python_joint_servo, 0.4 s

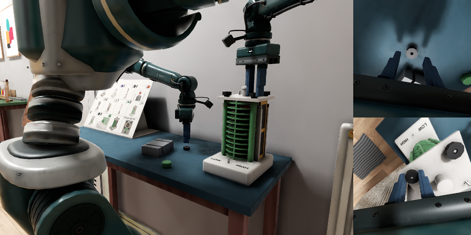R joints 104 56 -100 119 -83 88 79, 394 -217 244, 1 0 -100, 29 96 0, 25. L joints 76 25 -103 96 -105 74 24, 421 67 50, -1 0 -100, -78 -62 1, 46. Torso joints 395. Base. Camera -184 -521 285, 67 72 -18, 73 -68 0
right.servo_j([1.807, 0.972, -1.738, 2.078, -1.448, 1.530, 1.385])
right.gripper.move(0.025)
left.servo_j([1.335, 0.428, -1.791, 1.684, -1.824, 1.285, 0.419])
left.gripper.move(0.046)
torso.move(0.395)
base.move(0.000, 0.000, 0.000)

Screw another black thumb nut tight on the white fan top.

right.servo_j([1.805, 0.976, -1.734, 2.077, -1.438, 1.531, 1.719])
right.gripper.move(0.017)
left.servo_j([1.335, 0.428, -1.792, 1.685, -1.825, 1.285, 0.420])
